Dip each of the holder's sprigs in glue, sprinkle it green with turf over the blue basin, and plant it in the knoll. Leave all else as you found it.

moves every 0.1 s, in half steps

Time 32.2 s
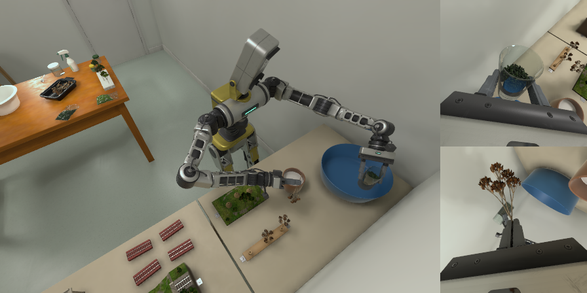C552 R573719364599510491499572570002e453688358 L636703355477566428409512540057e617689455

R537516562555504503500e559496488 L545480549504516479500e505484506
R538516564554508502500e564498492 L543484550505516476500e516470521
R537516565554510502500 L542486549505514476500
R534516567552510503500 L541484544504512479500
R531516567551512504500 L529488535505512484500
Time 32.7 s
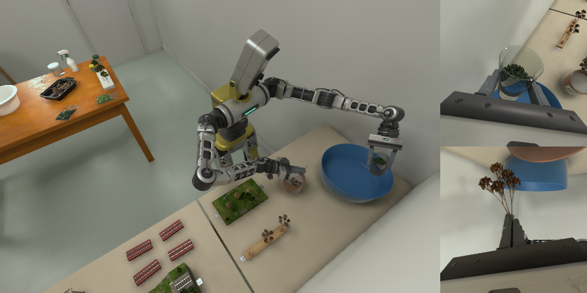C552 R584724384598517492504522597002e470690356 L649698369482573434421529554057e620683461

R523512553540510503500 L522492526505508486500
R513508538527506502500e539510505 L516494518503504490500
R507504520513504500500 L507498510502502496500
hold
R500500500500500500500
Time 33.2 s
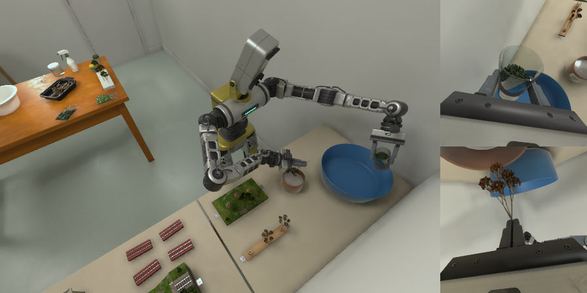C552 R588726393597521490510500599002e479693357 L653697374484576437426533558057e621681462

hold
hold
hold
R500518497
R500538497
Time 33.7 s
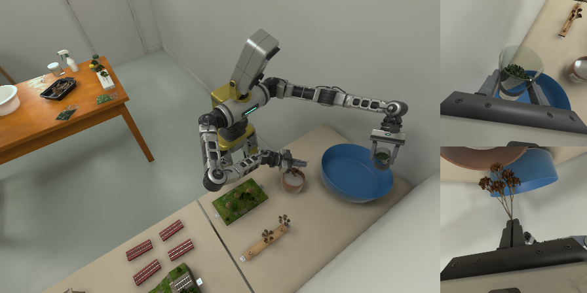C552 R588727393597521490510501599002e479694357 L653697374484576437426533558057e621681462

R499554498500502500500
R499564498e505544506
R499568498501502502500e506542508
R499564498e502542509
R499552498e502534509
